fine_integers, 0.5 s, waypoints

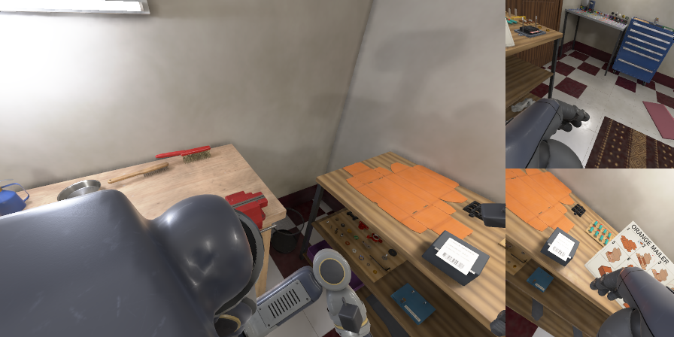R 493 11 313, 0 0 -100, 100 0 0, 96, tips 15 -12 123, 21 106 124, 4 106 125, -13 107 122, -28 104 102. L 230 4 161, -62 -46 -63, -60 80 1, 96, tips 15 12 123, 21 -106 124, 4 -106 125, -13 -107 122, -28 -104 102. Base. Head 63 36. Camera 73 92 664, 37 72 -59, 89 -46 0
49302,1054,31295,22214,22192,-28,9600,1492,-1201,12307,2112,10563,12425,394,10632,12533,-1256,10667,12163,-2815,10435,10224,22981,412,16052,7273,-21597,3254,9600,1503,1201,12308,2110,-10567,12423,399,-10621,12530,-1255,-10689,12155,-2815,-10437,10222,0,0,0,10972,6206

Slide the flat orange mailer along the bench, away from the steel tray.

49284,1065,31334,22214,22198,-4,9600,1492,-1200,12307,2112,10562,12425,393,10631,12533,-1256,10666,12164,-2815,10434,10224,25430,-2871,18973,4382,-26079,2722,9600,1503,1202,12308,2110,-10567,12423,399,-10621,12530,-1255,-10689,12155,-2815,-10437,10222,0,1,0,10966,6204
